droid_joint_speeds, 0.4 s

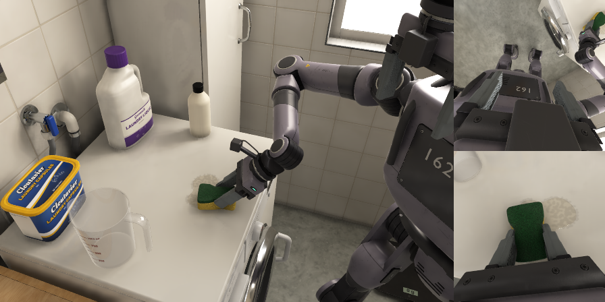R joints 45 71 -69 131 -161 83 94, 428 -361 876, 63 -34 -70, -48 -88 0, 46. L joints 156 -4 -102 65 -24 104 -110, 275 -46 1289, 0 0 -100, 0 -100 0, 94. Torso joints 363. Camera 701 241 1589, -33 -69 -65, -90 43 0

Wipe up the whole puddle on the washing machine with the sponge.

[-0.07, 0.23, 0.01, 0.05, 0.00, -0.19, 0.03, 0.52, 0.00, 0.00, 0.00, 0.00, 0.00, 0.00, 0.00, 0.00, 0.000]
